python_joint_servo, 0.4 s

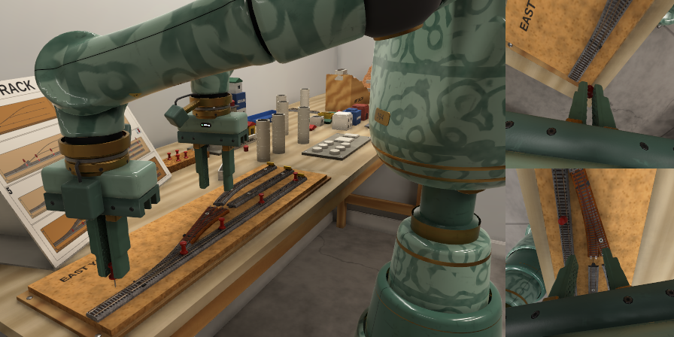R joints 74 5 -93 75 -136 96 -21, 451 21 69, -1 0 -100, 89 -45 0, 35. L joints 77 30 -90 55 -123 89 -109, 578 273 68, 0 0 -100, -94 34 0, 9. Torso joints 425. Base. Camera 462 708 318, -10 -94 -31, -99 12 -3
right.servo_j([1.295, 0.084, -1.630, 1.302, -2.382, 1.683, -0.359])
right.gripper.move(0.035)
left.servo_j([1.337, 0.515, -1.573, 0.959, -2.155, 1.545, -1.907])
left.gripper.move(0.009)
torso.move(0.425)
base.move(0.000, 0.000, 0.000)

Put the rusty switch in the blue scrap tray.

right.servo_j([1.246, -0.090, -1.633, 0.961, -2.344, 1.585, -0.515])
left.servo_j([1.337, 0.515, -1.573, 0.960, -2.155, 1.546, -1.906])
left.gripper.move(0.000)
